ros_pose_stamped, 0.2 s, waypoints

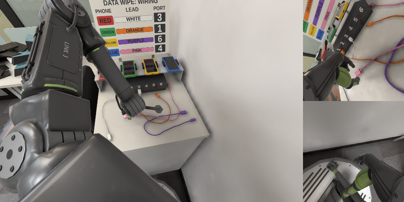R 43 -219 411, 13 57 -81, 9 -82 -57, 96, tips 15 -12 123, 21 106 124, 4 106 125, -13 107 122, -28 104 102. L 298 345 915, -21 21 -96, -76 -65 2, 20, tips 15 -22 124, 15 -72 125, 6 -44 74, -10 -41 66, -22 -39 59. Base. Head 37 50. Camera 82 47 1432, 52 38 -77, 60 -80 0
right_pose: {position: {x: 0.0429, y: -0.2188, z: 0.4111}, orientation: {x: -0.951, y: -0.024, z: -0.074, w: 0.300}}
right_gripper: {position: 0.0960}
right_thumb: {thumb_x: 0.0150, thumb_y: -0.0121, thumb_z: 0.1231}
right_index: {index_x: 0.0211, index_y: 0.1057, index_z: 0.1242}
right_middle: {middle_x: 0.0040, middle_y: 0.1064, middle_z: 0.1253}
right_ring: {ring_x: -0.0125, ring_y: 0.1067, ring_z: 0.1216}
right_little: {little_x: -0.0281, little_y: 0.1044, little_z: 0.1022}
left_pose: {position: {x: 0.2979, y: 0.3450, z: 0.9148}, orientation: {x: -0.899, y: 0.412, z: 0.139, w: 0.053}}
left_gripper: {position: 0.0204}
left_thumb: {thumb_x: 0.0153, thumb_y: -0.0223, thumb_z: 0.1243}
left_index: {index_x: 0.0153, index_y: -0.0717, index_z: 0.1255}
left_middle: {middle_x: 0.0064, middle_y: -0.0438, middle_z: 0.0739}
left_ring: {ring_x: -0.0100, ring_y: -0.0407, ring_z: 0.0657}
left_little: {little_x: -0.0216, little_y: -0.0393, little_z: 0.0593}
base: {forward: 0.0000, left: 0.0000, turn_left: 0.000}
head: {pan: 0.639, tilt: 0.873}

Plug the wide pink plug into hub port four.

right_pose: {position: {x: 0.0426, y: -0.2190, z: 0.4112}, orientation: {x: -0.950, y: -0.023, z: -0.077, w: 0.301}}
right_thumb: {thumb_x: 0.0149, thumb_y: -0.0120, thumb_z: 0.1231}
right_index: {index_x: 0.0211, index_y: 0.1056, index_z: 0.1242}
right_ring: {ring_x: -0.0126, ring_y: 0.1067, ring_z: 0.1216}
left_pose: {position: {x: 0.2976, y: 0.3468, z: 0.9129}, orientation: {x: -0.901, y: 0.409, z: 0.138, w: 0.053}}
left_gripper: {position: 0.0201}
left_thumb: {thumb_x: 0.0152, thumb_y: -0.0243, thumb_z: 0.1238}
left_index: {index_x: 0.0153, index_y: -0.0696, index_z: 0.1249}
left_middle: {middle_x: 0.0064, middle_y: -0.0431, middle_z: 0.0736}
left_ring: {ring_x: -0.0100, ring_y: -0.0409, ring_z: 0.0660}
left_little: {little_x: -0.0210, little_y: -0.0395, little_z: 0.0587}
base: {forward: 0.0005, left: -0.0001, turn_left: 0.000}
head: {pan: 0.630, tilt: 0.871}
